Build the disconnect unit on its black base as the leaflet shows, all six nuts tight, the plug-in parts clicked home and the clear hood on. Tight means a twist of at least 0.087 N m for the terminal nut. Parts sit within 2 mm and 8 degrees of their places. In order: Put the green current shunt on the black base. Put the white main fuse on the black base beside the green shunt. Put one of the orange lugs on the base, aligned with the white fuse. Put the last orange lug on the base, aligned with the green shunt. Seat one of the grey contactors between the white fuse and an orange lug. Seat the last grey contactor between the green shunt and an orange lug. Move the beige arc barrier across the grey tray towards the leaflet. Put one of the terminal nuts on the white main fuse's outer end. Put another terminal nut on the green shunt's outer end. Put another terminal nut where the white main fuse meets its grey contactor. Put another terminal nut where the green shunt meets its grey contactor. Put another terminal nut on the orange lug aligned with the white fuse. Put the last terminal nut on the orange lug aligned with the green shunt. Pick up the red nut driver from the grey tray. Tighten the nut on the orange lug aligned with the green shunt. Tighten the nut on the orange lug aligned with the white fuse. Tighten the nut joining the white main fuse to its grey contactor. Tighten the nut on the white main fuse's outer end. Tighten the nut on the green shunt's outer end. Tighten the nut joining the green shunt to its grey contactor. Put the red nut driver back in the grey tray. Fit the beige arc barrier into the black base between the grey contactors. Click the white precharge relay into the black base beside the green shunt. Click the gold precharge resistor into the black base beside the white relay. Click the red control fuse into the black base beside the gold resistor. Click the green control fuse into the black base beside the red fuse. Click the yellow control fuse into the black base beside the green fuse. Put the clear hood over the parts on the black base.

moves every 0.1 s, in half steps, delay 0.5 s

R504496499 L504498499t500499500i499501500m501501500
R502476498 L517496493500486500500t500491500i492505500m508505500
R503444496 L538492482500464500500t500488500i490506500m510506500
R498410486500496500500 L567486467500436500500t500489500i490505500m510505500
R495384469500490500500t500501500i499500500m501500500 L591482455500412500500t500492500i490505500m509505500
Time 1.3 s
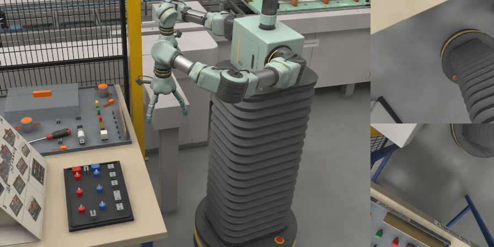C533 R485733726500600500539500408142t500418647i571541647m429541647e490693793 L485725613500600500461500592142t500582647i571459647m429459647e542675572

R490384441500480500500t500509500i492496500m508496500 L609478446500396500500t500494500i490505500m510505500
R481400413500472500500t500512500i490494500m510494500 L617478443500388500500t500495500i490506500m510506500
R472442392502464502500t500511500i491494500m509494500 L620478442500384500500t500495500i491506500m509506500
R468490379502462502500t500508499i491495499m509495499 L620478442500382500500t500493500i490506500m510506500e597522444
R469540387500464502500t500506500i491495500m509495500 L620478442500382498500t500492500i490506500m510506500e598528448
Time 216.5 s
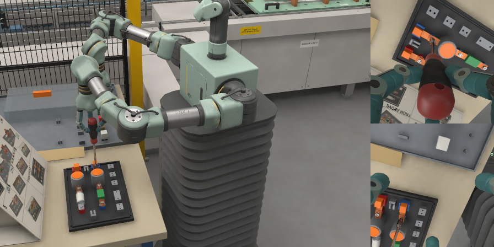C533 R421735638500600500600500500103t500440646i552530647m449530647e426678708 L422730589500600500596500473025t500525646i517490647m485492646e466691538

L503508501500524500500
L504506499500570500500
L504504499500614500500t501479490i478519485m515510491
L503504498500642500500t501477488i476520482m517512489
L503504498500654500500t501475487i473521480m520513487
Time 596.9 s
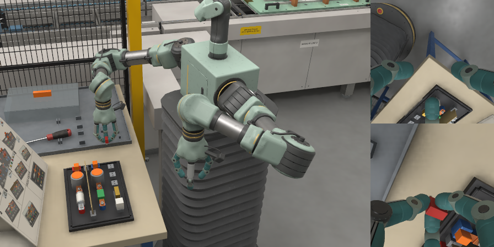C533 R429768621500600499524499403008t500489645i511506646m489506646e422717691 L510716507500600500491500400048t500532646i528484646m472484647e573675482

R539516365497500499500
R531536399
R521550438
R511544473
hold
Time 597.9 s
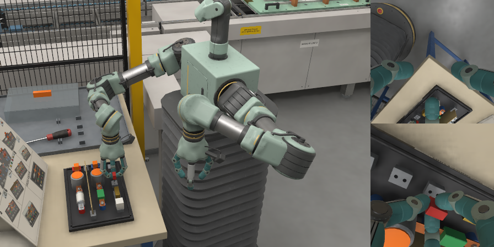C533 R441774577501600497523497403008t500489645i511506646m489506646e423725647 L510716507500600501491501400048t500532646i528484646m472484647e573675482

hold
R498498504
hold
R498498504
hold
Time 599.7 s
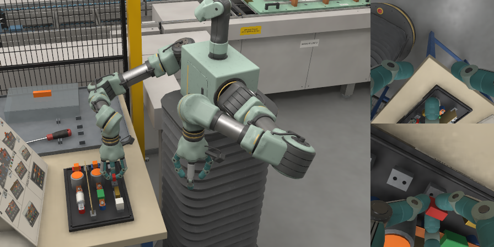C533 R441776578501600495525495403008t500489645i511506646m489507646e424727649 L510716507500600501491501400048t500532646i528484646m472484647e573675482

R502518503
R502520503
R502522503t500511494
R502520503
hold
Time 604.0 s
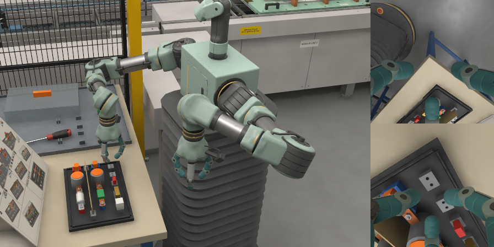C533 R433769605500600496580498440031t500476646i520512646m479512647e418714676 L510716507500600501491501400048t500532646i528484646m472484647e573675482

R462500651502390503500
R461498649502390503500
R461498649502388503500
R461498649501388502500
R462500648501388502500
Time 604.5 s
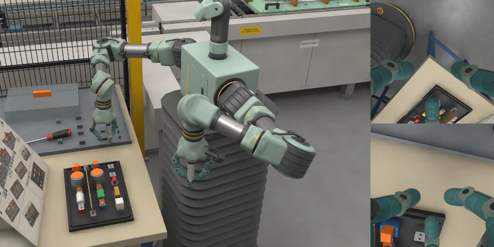C533 R426770634500600497599501510031t500476646i521512646m479512647e424703706 L510716507500600501491501400048t500532646i528484646m472484647e573675482

R463500650501390502500
R463500650502390503500
R461502649502390503500
R462504648502390503500
R467512630503400501500
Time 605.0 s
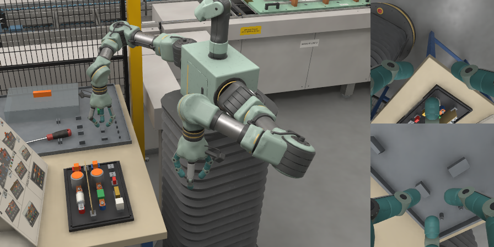C533 R417770663500600498566502575031t500476646i521512646m479512647e439696730 L510716507500600501491501400048t500532646i528484646m472484647e573675482

R474522609503418501500
R484522573503444501500
R491516540
hold
R499500503500496500500
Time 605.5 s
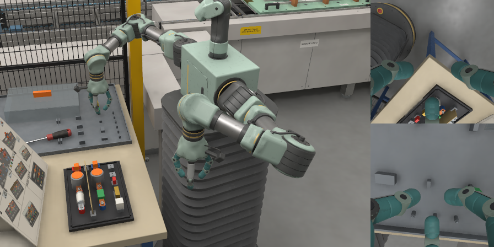C533 R410771692500600498499502600031t500476646i521512646m479512647e456694744 L510716507500600500491500400048t500532646i528484646m472484647e573675482

hold
R503496501
hold
hold
hold
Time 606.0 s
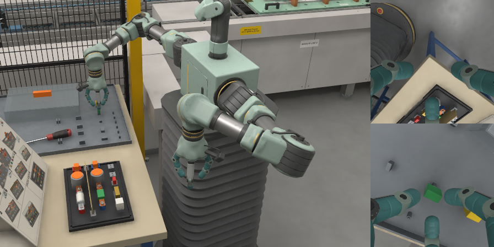C533 R407774701500600499474501597031t500476646i521512646m479512647e459694746 L509716507500600500491500400048t500532646i528484646m472484647e573675482

hold
R503498498
R502498496
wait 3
R503512498501498502500
R503528498
R503540498
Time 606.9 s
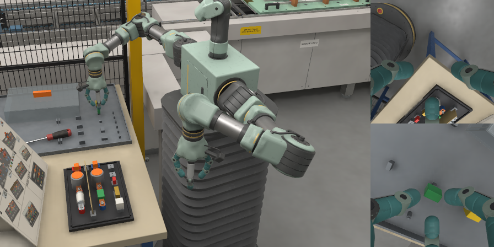C533 R407774701500600499474501597031t500476646i521512646m479512647e458694746 L510716507500600500491500400048t500532646i528484646m472484647e573675482

R503540501
R501526502
R503514501
hold
hold
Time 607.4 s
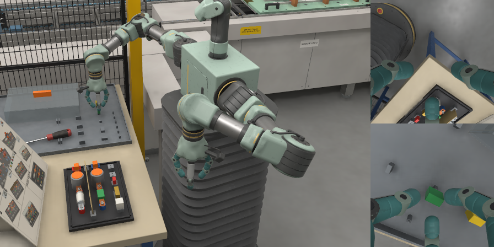C533 R408778700500600500473500596031t500476646i521512646m479512647e457695745 L510716507500600500491500400048t500532646i528484646m472484647e573675482

hold
Rt500504500i497498500m504498500
Ri496498500m505498500
Rt500504500i496498500m505498500
Rt500504500i496497500m505497500
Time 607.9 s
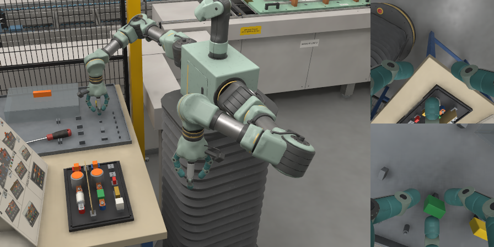C533 R408781701500600500473500596031t500476646i521512646m479512647e456696744 L510716507500600500491500400048t500532646i528484646m472484647e573675482

Rt500504500i496497500m505497500
Rt500504500i496497500m505497500
Rt500504500i496498500m505497499
Rt500504500i495498500m505497499
Rt500500499i498499499m502499499
Rt500505497i491495495m509495495
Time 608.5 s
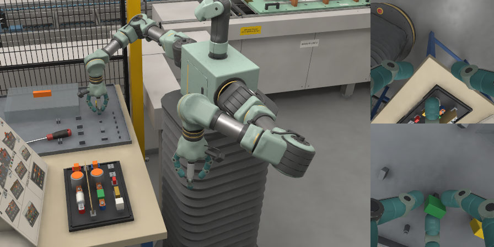C533 R408781701500600500473500596020t500482646i516509647m485509647e456696744 L510716507500600500491500400048t500532646i528484646m472484647e573675482

Rt500511494i484491490m517491490
Rt500516492i480489487m521488486
hold
Rt500514493m520490487
Rt500513493
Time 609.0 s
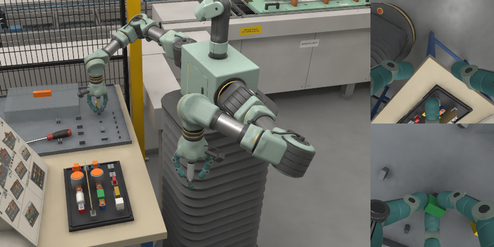C533 R408781701500600500473500596012t500485646i513507647m488506647e456696744 L510716507500600500491500400048t500532646i528484646m472484647e573675482

R503482498i480490487
R504458492
R509438467
R520436429
R531448395
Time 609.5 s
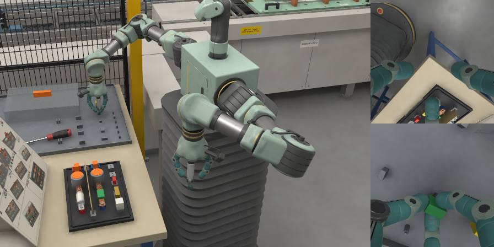C533 R408781701500600500473500596009t500487645i512506646m490506646e456696744 L510716507500600500491500400048t500532646i528484646m472484647e573675482

R537464372e432496452
R539478361502502499500
R539486358
R541488360
R542490358
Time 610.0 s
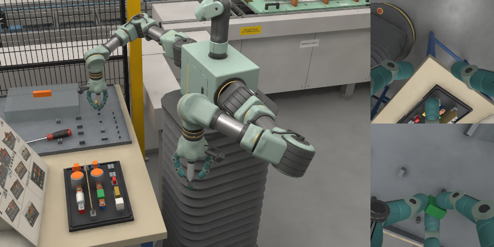C533 R410772692499600499473500596009t500487645i512506646m490506646e455695743 L510716507500600500491500400048t500532646i528484646m472484647e573675482

R542490358
R542490358
R542490358
R541490360498502501500e425506363
R541490360
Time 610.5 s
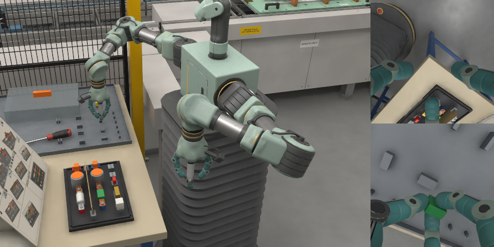C533 R417769665500600501474499597009t500487645i512506646m490506646e439695730 L509716507500600500491500400048t500532646i528484646m472484647e573675482

R541490360
R541490360i480491487
R542490358
R541490360500502500500
R541492360
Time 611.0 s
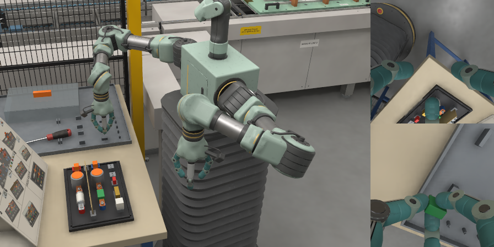C533 R424768640500600501475499597009t500487645i512506646m490506646e426696711 L510716507500600500491500400048t500532646i528484646m472484647e573675482

R539498361
R539510365
R533528388
R524546424
R513548462
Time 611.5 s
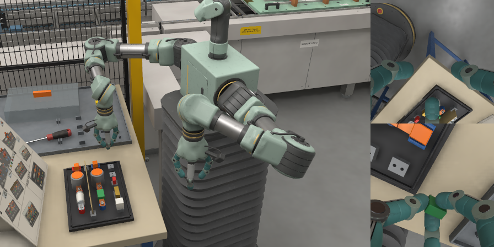C533 R432766609499600501476499597009t500487645i512506646m490506646e415698676 L510716507500600500491500400048t500532646i528484646m472484647e573675482

R507534488
hold
hold
hold
R501498502i479492488
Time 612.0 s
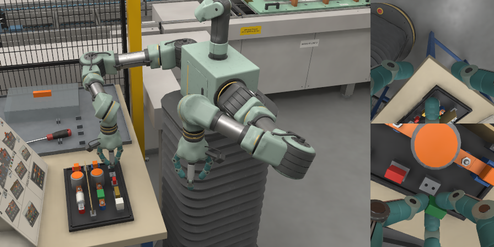C533 R438772588500600501476499597009t500487645i512506646m490506646e416703654 L510716506500600501491501400048t500532646i528484646m472484647e573675482

hold
hold
hold
R499498506
hold
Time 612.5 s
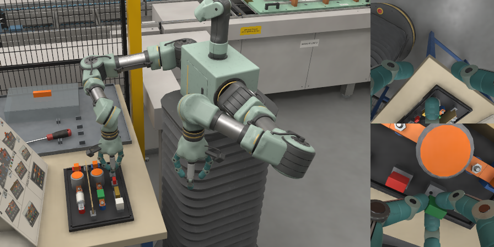C533 R438774587499600501476499597009t500487645i512506646m490506646e417704653 L510716507500600501491501400048t500532646i528484646m472484647e573675482

hold
hold
hold
hold
R504498502504498499500
R504500502i479492487m521491486
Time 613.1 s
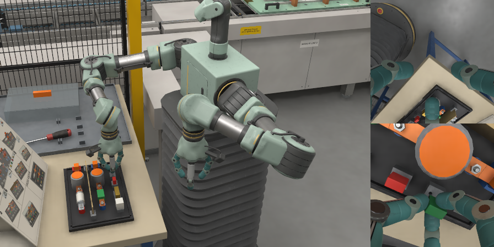C533 R438775588499600501476499597009t500487645i512506646m490506646e417704653 L510716507500600501491501400048t500532646i528484646m472484647e573675482

R504504502
R501508502
R501512502
R501512502
R502512503
R502512503
R502514503
R499514503
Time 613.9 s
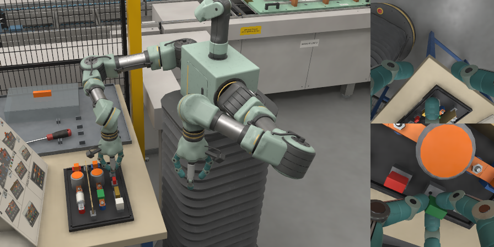C533 R438776588500600503475497597009t500488645i512506646m490506646e417705652 L510716507500600501491501400048t500532646i528484646m472484647e573675482

R499516503
R501518504
R501520504
R501522504t500511494m520491487
R501522504
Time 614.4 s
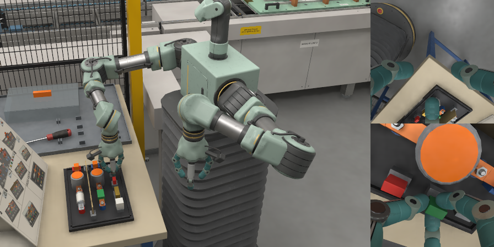C533 R438778588500600502475498597009t500488645i512506646m490506646e417706652 L510716507500600501491501400048t500532646i528484646m472484647e573675482

hold
R499498503t500512494i481489489m519488488
hold
hold
hold
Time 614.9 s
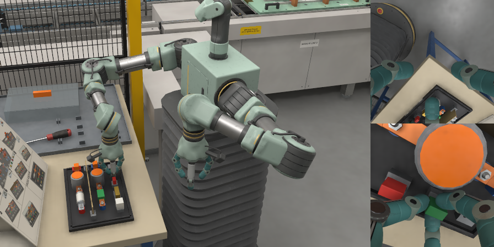C533 R438780587499600502475498597008t500488644i512506645m490506645e417707652 L510716507500600501491501400048t500532646i528484646m472484647e573675482

hold
hold
R501498502
hold
hold
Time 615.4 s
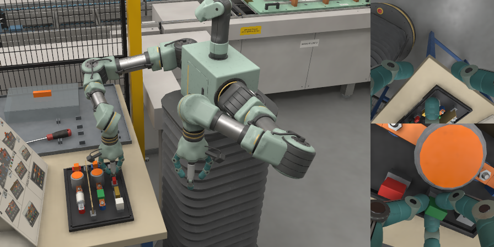C533 R438779588500600503475497597009t500488645i512506646m489506646e417707652 L510716507500600501491501400048t500532646i528484646m472484647e573675482

hold
R501498502
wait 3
Ri480490488m520490487
Rt500507497i489494494m512494494
Rt500501500i499499500m501499500
Rt500499500i501501500m499500500
Rt500497500i502501500m498501500
Rt500496499i503502499m497502499
Rt500495500i504503499m495503499
Rt500496501i504503500m494504500
Rt500497502m496503501
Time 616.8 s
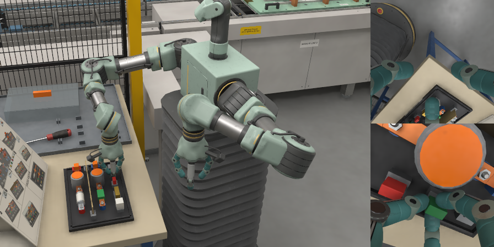C533 R438779587500600503475497597011t500487646i513506647m489506647e417707652 L510716507500600501491501400048t500532646i528484646m472484647e573675482

R502486506t500497501
R499462510t500497501
R494442531
R484438566
R474450604t500497500i503502501m498501500
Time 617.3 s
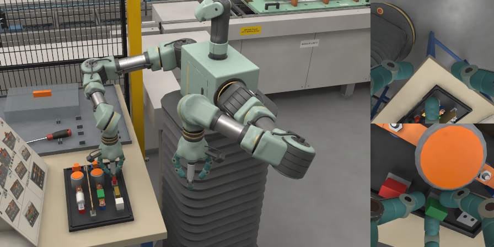C533 R438779587500600503475497597022t500482645i517509646m483510646e417707652 L510716507500600501491501400048t500532646i528484646m472484647e573675482

R467470630
R463484643m498501500
R461494647499498498500i501501500
R461498647
R463500645
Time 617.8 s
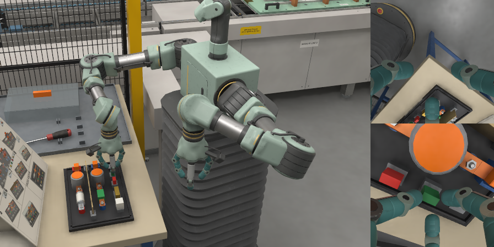C533 R437772593499600503475497597026t500479647i518510646m482511647e416701660 L510716506500600501491501400048t500532646i528484646m472484647e573675482

R463500645
R463500645
R463498645
R463498645498500501500
R463500645
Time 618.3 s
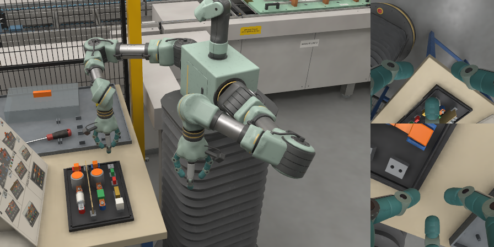C533 R430769617500600502475498597031t500476647i521512647m480512647e416697684 L510716507500600501491501400048t500532646i528484646m472484647e573675482

R463500645
R463500645
R463500645
R463500645
R463500645
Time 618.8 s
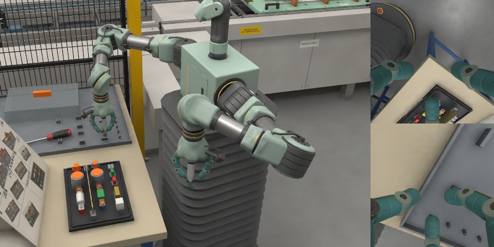C533 R422770648500600501474499597032t500476647i521512647m480512647e430695718 L510716507500600501491501400048t500532646i528484646m472484647e573675482

R463498645500498500500
R463498645
R463500643
R465504642500500500500
R467510630
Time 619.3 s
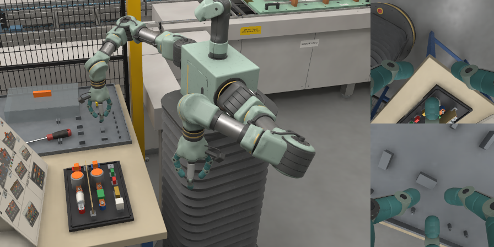C533 R414770676500600500474500597032t500476647i521512647m480512647e448694738 L510716507500600501491501400048t500532646i528484646m472484647e573675482

R474520612
R480522581
R489516548
hold
hold
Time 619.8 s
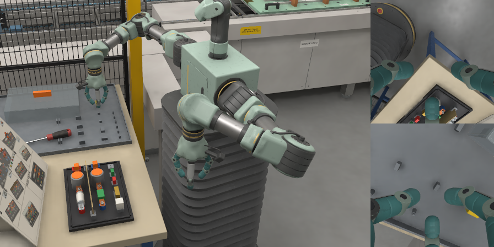C533 R406771705501600500474500596032t500476647i521512647m480512647e461694747 L510716507500600500491500400048t500532646i528484646m472484647e573675482

R503498501
hold
hold
R502510496
R503526493
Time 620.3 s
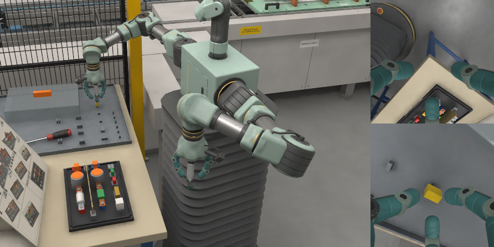C533 R403774718500600500474500596032t500476647i521512647m480512647e463694748 L509716507500600500491500400048t500532646i528484646m472484647e573675482

R504538492498498501500
R504540495
R503528498
hold
hold
hold
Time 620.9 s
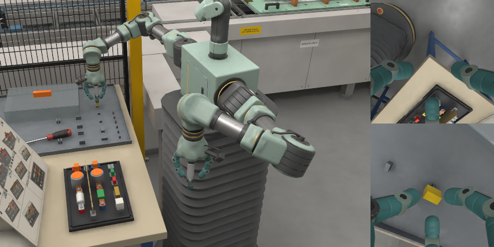C533 R403777717500600500474500596032t500476647i521512647m480512647e462694747 L510716507500600500491500400048t500532646i528484646m472484647e573675482

hold
Rt500505500i495498500m505497500
hold
Rt500505500i495497500m505497500
Rt500505500i495497500m505497500
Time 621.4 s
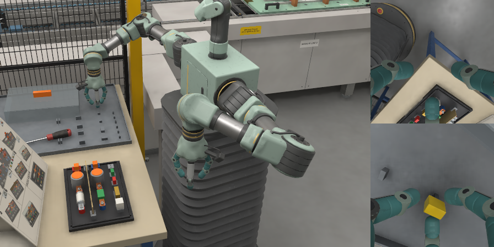C533 R403781717500600499473501596032t500476647i521512647m480512647e461695747 L510716507500600500491500400048t500532646i528484646m472484647e573675482

Rt500505500i495497500m505497500
Rt500505500i495497500m505497500
Rt500505500i495497500m505497500
Rt500501500i498499499m502499499
Rt500506497i491495495m509495495
Rt500512493i484491489m517491489
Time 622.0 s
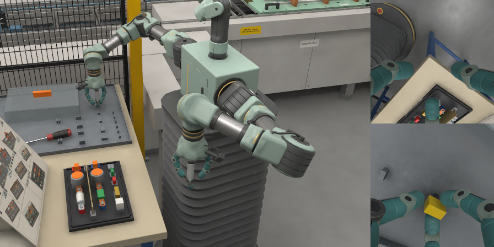C533 R403781717500600499473501596018t500483647i515509647m486508647e461695747 L510716507500600500491500400048t500532646i528484646m472484647e573675482

Rt500516491i479488486m522488485
hold
Rm520489486
hold
Ri480490487
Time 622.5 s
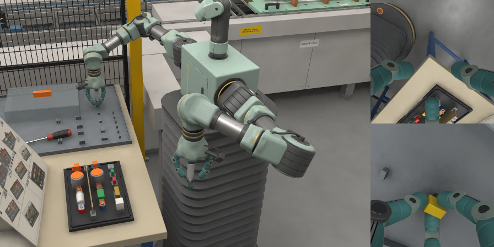C533 R403781717500600499473501596011t500486647i512507647m488506647e461695747 L510716507500600500491500400048t500532646i528484646m472484647e573675482

hold
hold
hold
hold
R503496498
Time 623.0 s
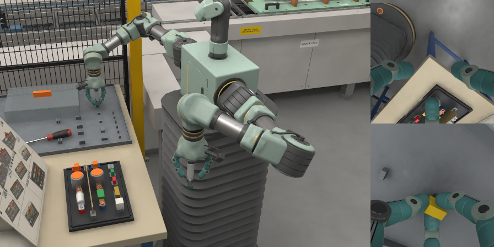C533 R403781717500600499473501596009t500488646i512506646m489506646e461695747 L510716507500600500491500400048t500532646i528484646m472484647e573675482

hold
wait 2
R506470494500506500500
R508446480500514500500
R516432446502542499500
R527438407502570499500
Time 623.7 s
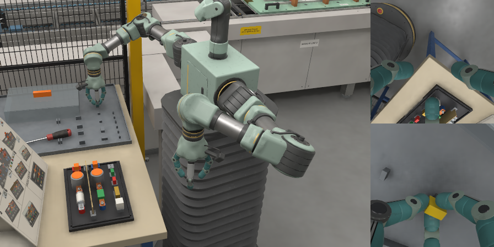C533 R403781717500600499473501596009t500488646i512506646m489506646e461695747 L510716507500600500491500400048t500532646i528484646m472484647e573675482

R534456378502594499500m520490487
R538472363502606499500
R539484358502612499500e433498458
R543490356501614497500e424498448
R542490354502614499500e417496438
